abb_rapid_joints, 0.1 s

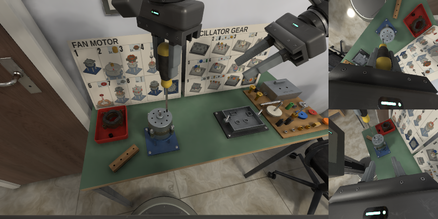R joints 120 59 -85 119 -58 43 88, 426 -201 316, 0 71 -71, 100 0 0, 46. L joints 145 1 -100 98 -71 53 145, 389 -7 338, 0 -1 -100, 72 69 -1, 29. Torso joints 618. Base. Head 0 50. Camera 127 -2 510, 64 0 -77, 0 -100 0
T_ROB_R: MoveAbsJ [120.3,59.1,-85.1,119.0,-58.0,43.4,88.0], vmax, fine, tool0;
T_ROB_R: g_MoveTo 45.8;
T_ROB_L: MoveAbsJ [144.9,1.5,-99.9,97.6,-71.1,53.1,144.6], vmax, fine, tool0;
T_ROB_L: g_MoveTo 29.0;
Set_torso [618.3];
Set_base [0.0,0.0,0.0];
Set_head [-0.1,50.0];

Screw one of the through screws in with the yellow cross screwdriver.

T_ROB_R: MoveAbsJ [120.3,59.3,-85.1,119.1,-58.0,43.4,88.0], vmax, fine, tool0;
T_ROB_L: MoveAbsJ [143.5,1.2,-99.4,98.9,-71.0,51.5,147.0], vmax, fine, tool0;
T_ROB_L: g_MoveTo 0.0;
